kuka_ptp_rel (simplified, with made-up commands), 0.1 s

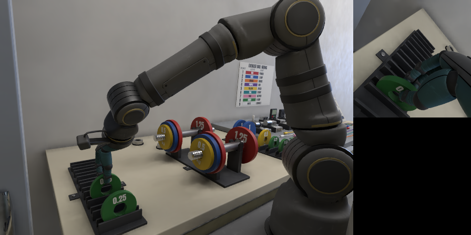R joints -41 12 16 113 -50 45 89, 370 311 68, 0 0 -100, 100 0 0, 5, tips 13 31 104, 21 48 106, 5 49 105. Torso joints 452. Base. Camera -88 439 301, 80 -57 -18, -57 -82 4

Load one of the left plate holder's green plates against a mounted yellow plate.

GRIP(0.0)
